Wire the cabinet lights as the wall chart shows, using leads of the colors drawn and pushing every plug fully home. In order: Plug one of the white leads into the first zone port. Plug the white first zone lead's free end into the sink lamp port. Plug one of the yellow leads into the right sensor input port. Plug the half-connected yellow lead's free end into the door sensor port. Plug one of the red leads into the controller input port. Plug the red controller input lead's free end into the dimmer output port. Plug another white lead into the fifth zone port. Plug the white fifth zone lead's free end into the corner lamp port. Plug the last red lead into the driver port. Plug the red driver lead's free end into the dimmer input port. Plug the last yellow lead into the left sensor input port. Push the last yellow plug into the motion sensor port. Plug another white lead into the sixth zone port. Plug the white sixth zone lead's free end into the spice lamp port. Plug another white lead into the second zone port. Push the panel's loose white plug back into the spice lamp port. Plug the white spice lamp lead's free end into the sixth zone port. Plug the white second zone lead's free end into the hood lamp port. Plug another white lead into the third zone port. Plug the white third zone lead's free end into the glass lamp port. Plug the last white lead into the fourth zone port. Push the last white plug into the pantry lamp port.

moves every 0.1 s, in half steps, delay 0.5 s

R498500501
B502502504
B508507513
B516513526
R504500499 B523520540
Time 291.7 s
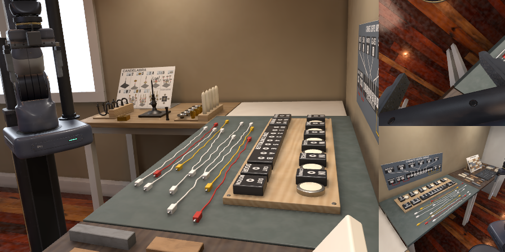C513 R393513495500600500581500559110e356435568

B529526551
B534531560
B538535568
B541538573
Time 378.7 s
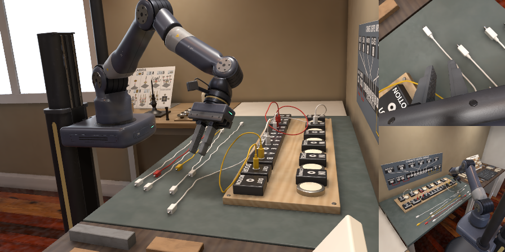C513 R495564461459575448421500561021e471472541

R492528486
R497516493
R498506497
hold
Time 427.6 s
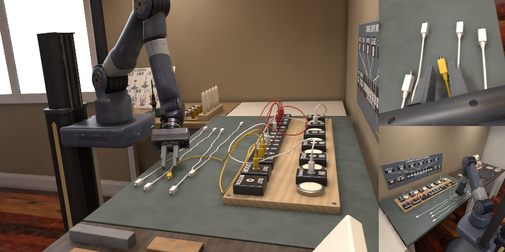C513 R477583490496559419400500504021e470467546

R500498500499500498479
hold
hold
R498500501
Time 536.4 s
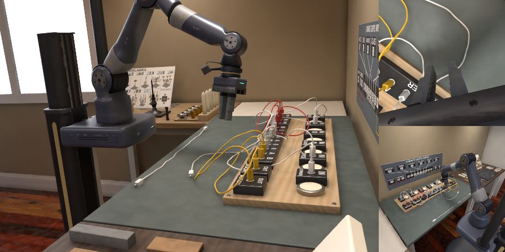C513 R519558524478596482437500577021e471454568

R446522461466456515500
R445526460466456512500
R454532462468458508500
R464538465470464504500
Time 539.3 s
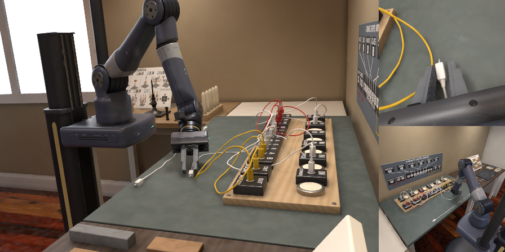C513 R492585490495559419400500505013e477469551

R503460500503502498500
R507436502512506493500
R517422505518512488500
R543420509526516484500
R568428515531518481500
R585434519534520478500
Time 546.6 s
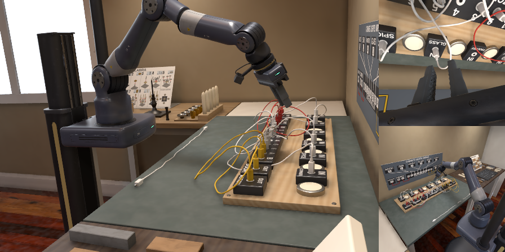C513 R563546524541591504491499600021e473458562

R449510571512550528500
R451514570514550527500
R453518569516548526500
R453520566520548525500
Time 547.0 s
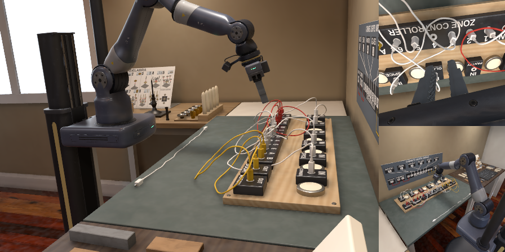C513 R551546541521598494528500596021e470451574

R454522565523548522500
R454520565526548520500
R453520566528546519500
R454520565529546517500
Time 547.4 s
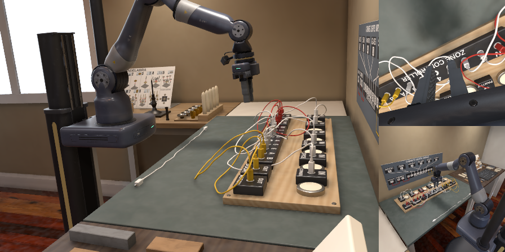C513 R541549557500600500561500579021e470450579

R453520566532546515500
R453520566533546512500
R453520566533546509500
R453522566535546505500
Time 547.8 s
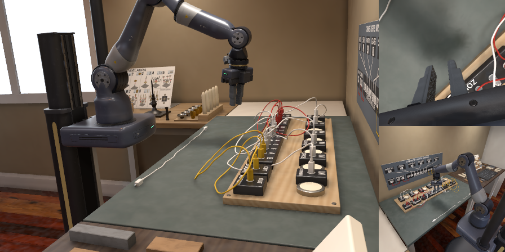C513 R532554569489598517583500556021e471451579

R451522570535546502500
R449522571536544500500
R448526575536544497500
R450532576533542494500
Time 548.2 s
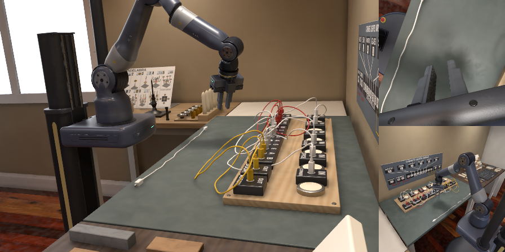C513 R522558583489590543597500524021e469450578

R463540568529538492500
R475544556523528494500
R488546540513516497500
R497538525
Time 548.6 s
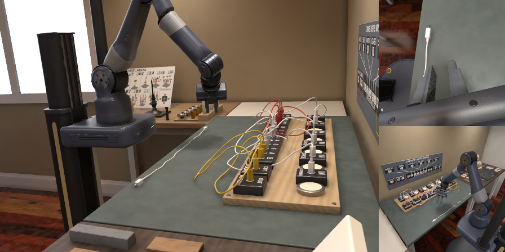C513 R510565601510572569599500486021e467449576

R500526516502502499500
R501514507
hold
hold
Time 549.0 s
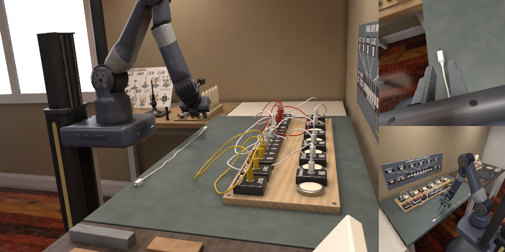C513 R505574613528559576594500465021e476456573

hold
R505504516500498500500
R511512530
R513524538500498500500
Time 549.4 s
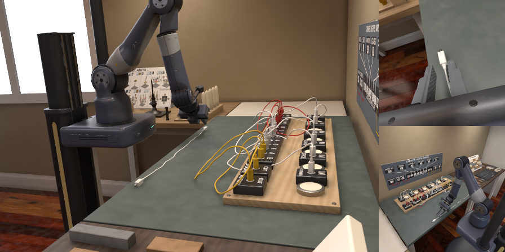C513 R505578616529559576594500465021e480460574

R512532537500496500500
R508528527
R504518515
R502508506
hold
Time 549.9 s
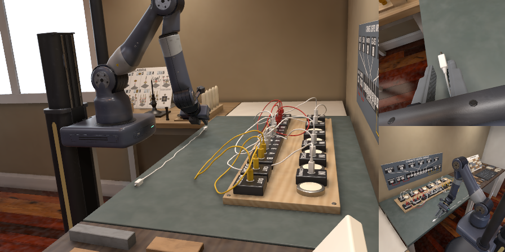C513 R507580620528559576594500466021e484463578

hold
hold
R497498500499500498479
hold
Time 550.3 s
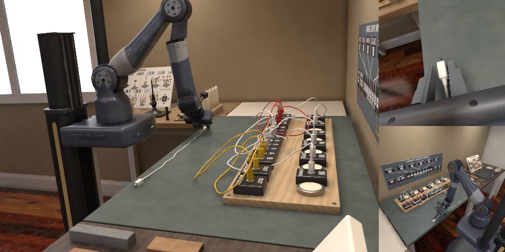C513 R509585625526559577594501467021e489467581

hold
hold
hold
hold
R499490498
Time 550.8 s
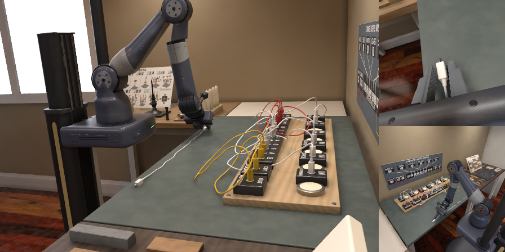C513 R509585625527559576594500467015e489467581

R499472498
R502450493493498501500
R506430485483494498500
R516426462473488498500
R529436428465484498500
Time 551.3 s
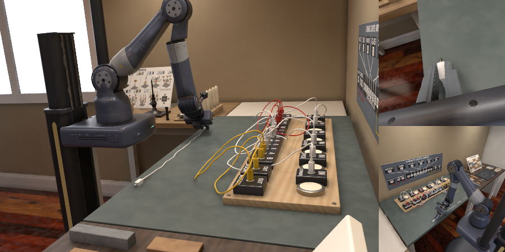C513 R509585625527559576594500467012e488466581

R538450400459482497500
R541460388453480496500
R541466385451480496500
R541468388451480496500
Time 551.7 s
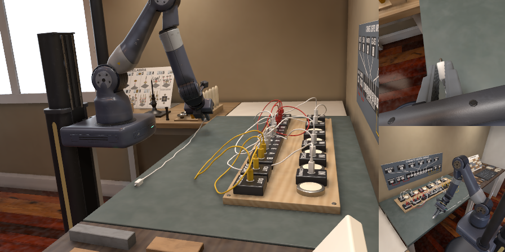C513 R510572621524567570596495472012e474452584

R537470393451480496500
R539470395451480496500
R541470398451480496500
R546472397449480497500
